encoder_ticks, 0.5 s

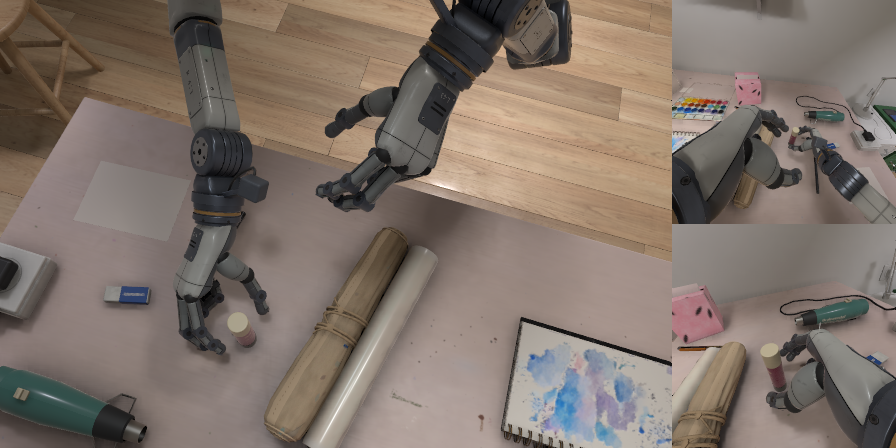R joints 49 0 -50 42 -2 -28 100, 669 22 798, 40 58 -70, 86 -50 8, 58, tips 15 10 125, 23 84 125, 7 84 126, -10 40 65, -21 40 58. L joints 34 24 -10 116 40 -85 60, 514 101 1010, 19 -67 -72, -96 -27 0, 60, tips 15 -9 124, 24 -84 126, 6 -84 125, -10 -41 66, -21 -40 59. Torso joints 541. Camera 794 177 1511, -39 -10 -92, -29 96 2
2607,2051,1479,2527,2027,1725,3186,58,15,10,125,23,84,125,7,84,126,-10,40,65,-21,40,58,2436,2326,1931,3367,2507,1078,2736,60,15,-9,124,24,-84,126,6,-84,125,-10,-41,66,-21,-40,59,541

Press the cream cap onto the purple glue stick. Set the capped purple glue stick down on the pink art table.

2545,2251,1491,2916,2140,1525,3135,65,15,7,125,23,87,125,7,87,125,-10,41,66,-22,40,59,2435,2326,1931,3367,2506,1079,2736,60,15,-9,124,24,-85,126,6,-84,125,-10,-41,65,-21,-40,59,541
